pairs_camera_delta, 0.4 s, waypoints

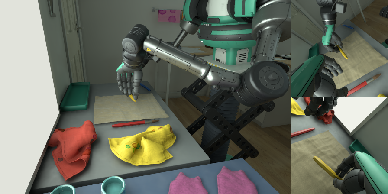R -75 -19 828, -2 92 39, -87 18 -46, 8, tips 15 35 124, 20 59 125, 4 57 125, -13 54 122, -28 55 109. L -40 -12 634, -2 92 39, 26 38 -89, 36, tips 15 -21 124, 21 -72 125, 4 -72 125, -12 -73 122, -27 -75 109. Base. Camera 1089, 2 -92 -39

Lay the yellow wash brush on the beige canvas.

R: position x=+20 y=+26 z=-19 rotation rx=-0.1 ry=+7.5 rz=+3.5 grip=-8 thumb thumb_x=+0 thumb_y=+13 thumb_z=-4 index index_x=+0 index_y=-8 index_z=-3 middle middle_x=+0 middle_y=-4 middle_z=-2 ring ring_x=+0 ring_y=-1 ring_z=-1 little little_x=+0 little_y=+0 little_z=+0 | L: grip=+1 thumb thumb_x=+0 thumb_y=+0 thumb_z=+0 index index_x=+0 index_y=+0 index_z=+0 middle middle_x=+0 middle_y=+0 middle_z=-1 ring ring_x=+0 ring_y=+0 ring_z=+0 little little_x=+0 little_y=+0 little_z=+0 | base forward=+0 left=+0 turn_left=+0.0
